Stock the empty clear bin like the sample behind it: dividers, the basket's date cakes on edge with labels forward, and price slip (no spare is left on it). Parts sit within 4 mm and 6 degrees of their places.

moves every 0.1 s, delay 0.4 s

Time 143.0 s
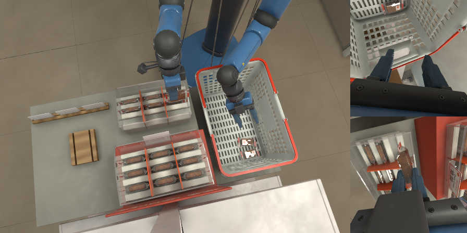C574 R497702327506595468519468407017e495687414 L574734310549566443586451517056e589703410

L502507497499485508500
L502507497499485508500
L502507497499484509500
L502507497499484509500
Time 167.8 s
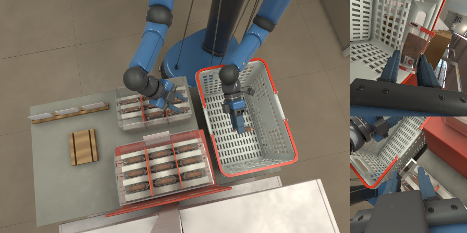C574 R507713322565575490458524413036e484694403 L563737303521547414513412455035e595719420

R509496500503503494500 L488494507500514489500
R509497500504503494500 L487494508499515489500
R509497500503503494500 L488494508499515489500
R509497500503502494500 L488493509499515489500
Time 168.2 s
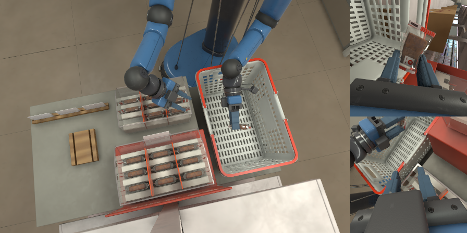C574 R510712323569571489456531416036e484695404 L559734306510545411491412454035e597719423

R509497499503502494500 L488494509499515489500
R509497498503503494500 L487495509499515489500
R510498498503503494500 L487495509499514489500
R510499497502503495500 L487495509499515490500
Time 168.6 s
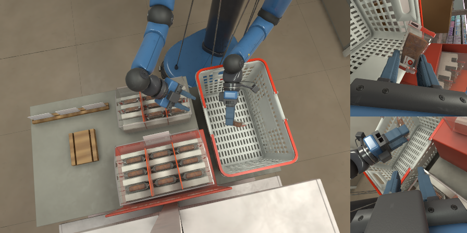C574 R514710323575565490455539420036e485695404 L553731309497544410466415460035e600719426

R510499497502502495500 L487496509499515490500
R510500496502502494500 L488495509498515489500
R510501496502502495500 L488496510498515489500
R511503497502502497500 L488497509498515490500
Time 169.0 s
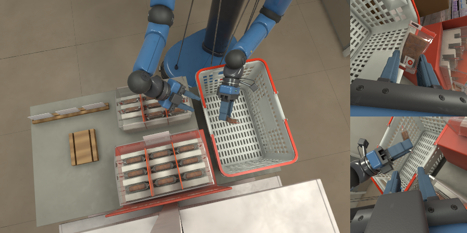C574 R518709322580559490456547424036e485695404 L547729313485544412444423471035e602718429

R511505498501501498500 L488497509498515490500
R511506498 L489497509498515490500
R510506499 L490498508498514491500
R508505499 L492498507498511492500
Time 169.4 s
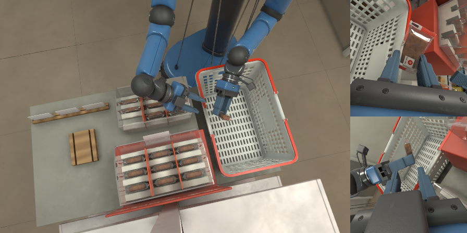C574 R523710321584553489457553427036e486695404 L542727317472546416427433487035e603718430

R507504499 L494498506498508494500
L496499503499505497500
hold
R500500500
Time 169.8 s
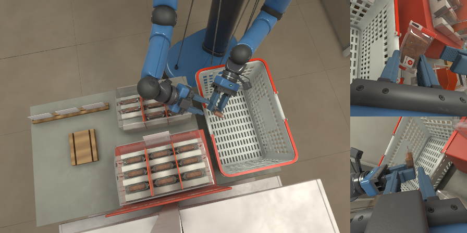C574 R528713320585552489457554427036e488696404 L537727321461548421417444506035e603717431

hold
hold
hold
hold
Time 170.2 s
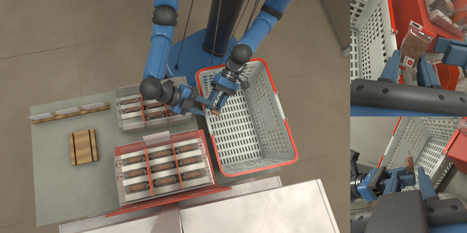C574 R529713320585552489457553427036e489696405 L535726322459549423416448512035e603717431

hold
hold
hold
R506505498501503498500
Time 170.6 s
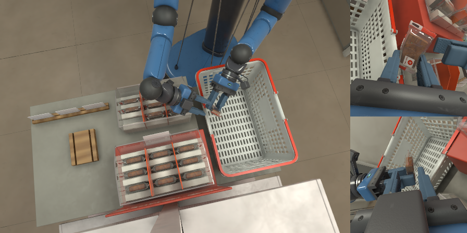C574 R529713320585552489457553427036e489696405 L536726322459549423416448512035e603717431

R513510496501505497500
R516511497501505497500
R515510497501504498500
R512508497
R510506498
R506503499
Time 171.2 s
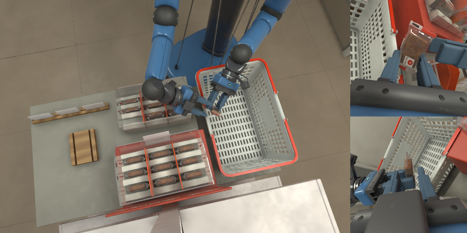C574 R532716319585550486456555429036e490697406 L535726322459549423416448512035e603717431

hold
hold
R499500500500500500480
hold
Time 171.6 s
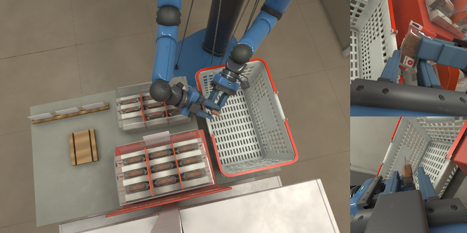C574 R538720317586549483454557431036e493698407 L536726322459549423416448512035e603717431

R500499500
hold
hold
R500500501500500500497
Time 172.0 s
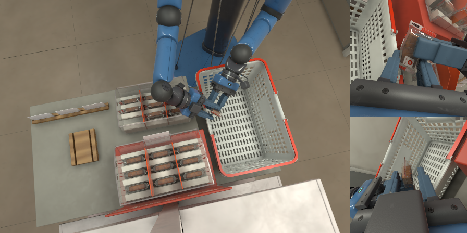C574 R538720317586549483454557431036e493698407 L536726322459549423416448512035e603717431

hold
hold
hold
L500499500500500500521
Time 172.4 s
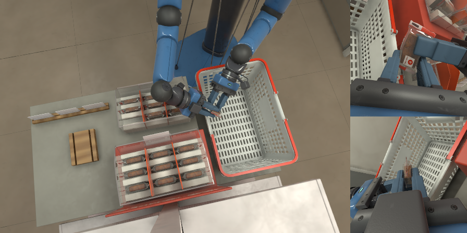C574 R538720318586549483454557431015e493698407 L536726322459549423416448512035e603717431

hold
hold
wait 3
L501499502
L507493512
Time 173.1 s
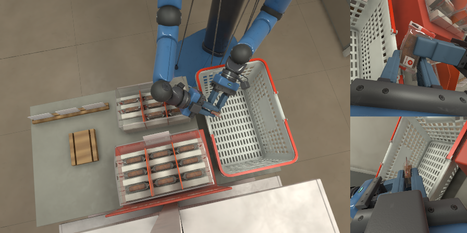C574 R538720318586549483454557431015e493698407 L536726322459549423416448512039e603717431

R499499500 L513485523501500500500
R493496503496499503500 L509484522505501502500
R484492506491498506500 L500487513510503505500
R476487508487498506500 L494490505513505507500
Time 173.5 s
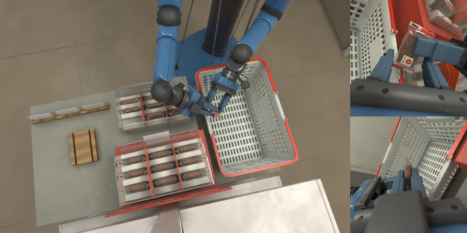C574 R538720318586549483454557431015e493698407 L536726323459549423416448512056e603717431

R472482510484498506500 L491492502514505508500
R472479510483497507500 L490491501514505508500
R473477510484496508500 L491490501515506508500
R474479509485495510500 L492490501515506509500
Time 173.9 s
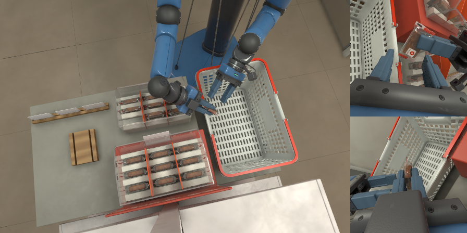C574 R533717319583552480453547426015e492700408 L538719331454554430419442508056e605716436

R474483507487494512500 L492490500514506508500
R473489504490494514500 L492490500513506507500
R471494502492495515500 L493490501512505507500
R469499500494495516500 L494492501511504506500
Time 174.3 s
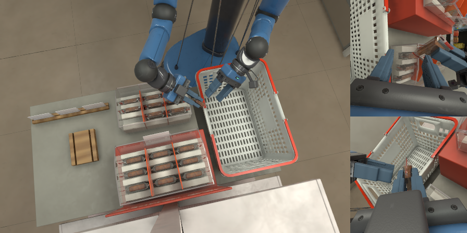C574 R519707324577556470453518414015e487704415 L534715331439561450429430500056e596719424

R468503498495495518500 L496493501508503505500
R467507496497495518500 L498496500504502503500
R466510494498495518500
R465512493499495518500 L500499500
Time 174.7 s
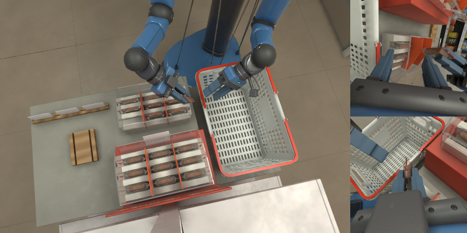C574 R508704325568566468458498409015e485703413 L531711331430562464436424492056e592720416

R466512492500494518500
R467513492502493517500
R467512492502492517500
R469511493503491516500
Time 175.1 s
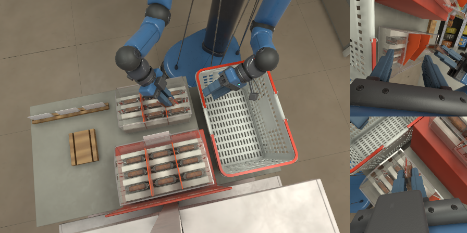C574 R493708323550581469468483407015e482699409 L530710331427561470438422490056e591720412

R471510494504490515500
R472508495504488515500
R473506496504488514500
R475504498505489513500
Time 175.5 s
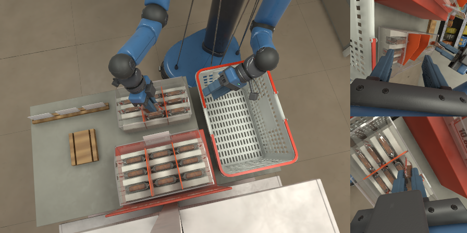C574 R476714318529593477487480403015e479692402 L530710331427561470438422490056e591720412

R478503499506490512500
R482503500505491510500
R485502501503493507500
R491500502502496504500
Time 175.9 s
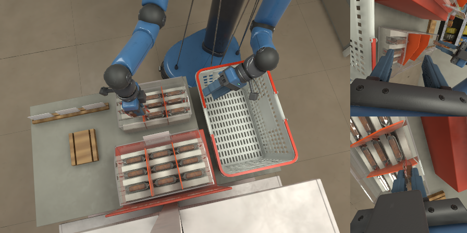C574 R465717317514598486506485401015e478687398 L530710331427561469438422490056e591720412

R497499501501499502500
hold
hold
hold
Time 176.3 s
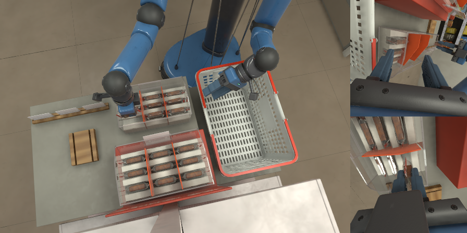C574 R458718317502600494520493402015e477682394 L530710331427561470438422490056e591720412

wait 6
R500513500
R500527500
R500535501
R500535500
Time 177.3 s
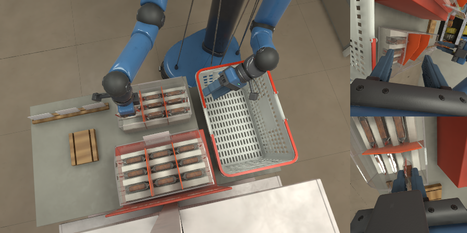C574 R458718317501600494520494402015e477682394 L530710331427561470438422490056e591720412

R500531500
R500523500
R500517501
R500514501
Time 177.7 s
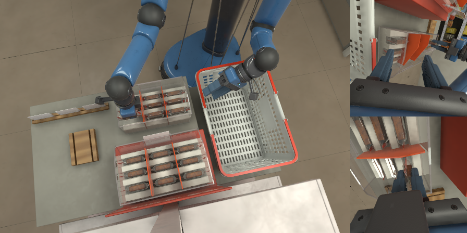C574 R458728317501600494520494402015e477685396 L530710331427561470438422490056e591720412

R500511501
R500508501499500500513
hold
R500500500
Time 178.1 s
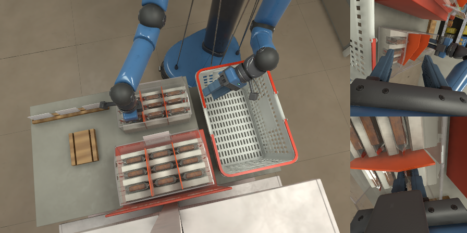C574 R458739317501600494520494402015e478686397 L530710331427561469438422490056e591720412

hold
hold
hold
hold
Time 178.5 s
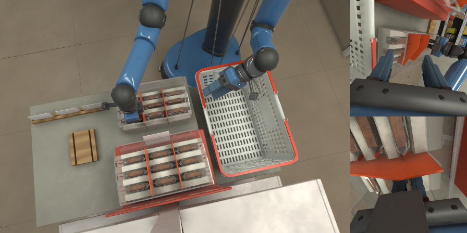C574 R458743317501600493520493402015e478687398 L530710331427561470438422490056e591720412

hold
R500493501
R500485501
R500476502500500501500
